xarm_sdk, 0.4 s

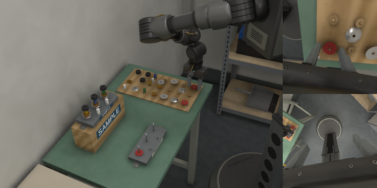R 305 -82 478, 0 0 -100, 0 -100 0, 110. L 305 289 21, 0 0 -100, 83 56 0, 46. Base. Camera -889 999 1125, 72 -26 -64, -37 -93 -5
right.set_servo_cartesian([305.4, -81.5, 478.1, -180.0, 0.0, 0.0])
right.set_gripper_position(850)
left.set_servo_cartesian([305.4, 289.3, 20.8, -179.9, 0.0, 124.1])
left.set_gripper_position(353)
base.move(0.0, 0.0, 0.0)

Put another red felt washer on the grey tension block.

right.set_servo_cartesian([305.5, -81.4, 478.1, -180.0, 0.0, 0.0])
left.set_servo_cartesian([305.4, 289.7, 20.6, -179.9, 0.0, 124.1])
left.set_gripper_position(212)
base.move(0.3, 0.0, 0.0)
